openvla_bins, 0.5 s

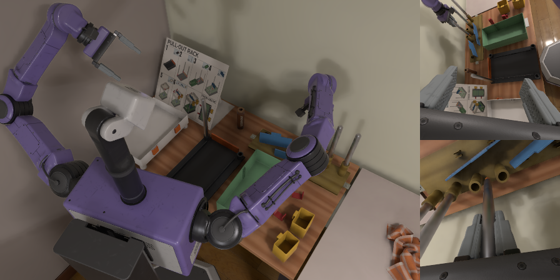R 411 -70 1290, 17 54 83, -66 -56 50, 18. L -258 -236 1034, 73 53 44, -62 78 10, 94. Base. Camera 1186, -5 -63 -77

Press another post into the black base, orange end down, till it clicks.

126 103 97 128 128 128 0 128 128 128 128 128 128 255 128 128 128
